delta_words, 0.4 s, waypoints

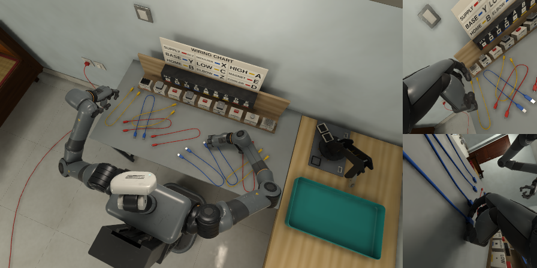R 64 1305 427, -29 84 45, -93 -15 -32, 5, tips 17 30 107, 25 59 108, 6 44 75, -13 41 67. L -454 1023 537, 0 100 0, -41 0 -91, 16, tips 18 -24 107, 26 -69 108, 6 -44 75, -13 -40 67. Base. Camera 2108, 0 94 34, 100 0 0

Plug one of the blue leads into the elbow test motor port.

R right 1 up 2 tipaway 0 close 5t502512495i499489494m500500497r500500497 L right 0t500500500i500501500m500500500r500500500 B500500500
